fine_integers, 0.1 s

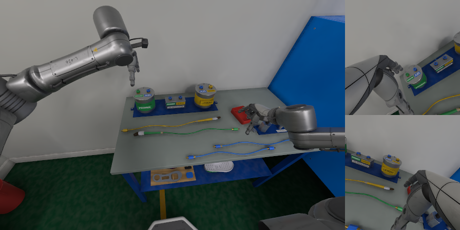R 517 -416 161, 19 20 -96, 97 -19 16, 74, tips 9 -10 133, 17 112 134, 6 47 80, -11 43 71. L 686 84 350, 0 0 -100, -100 0 0, 104, tips 9 10 133, 25 -112 135, 6 -113 135, -11 -113 131. Base. Camera 136 -13 642, 70 -9 -71, -13 -99 0
51711,-41583,16142,-23587,-19793,-4386,7367,874,-1011,13301,1683,11211,13420,641,4740,8025,-1064,4296,7112,68576,8417,35026,-22219,22207,59,10370,877,991,13309,2487,-11244,13485,649,-11258,13531,-1133,-11325,13128,0,0,0

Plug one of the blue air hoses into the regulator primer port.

50528,-36608,12593,-22868,-20293,-3010,7367,877,-994,13308,1735,11231,13488,639,4739,8016,-1062,4296,7103,68564,8438,35032,-22213,22204,49,10370,877,991,13309,2487,-11244,13485,649,-11258,13531,-1133,-11325,13128,9,11,4
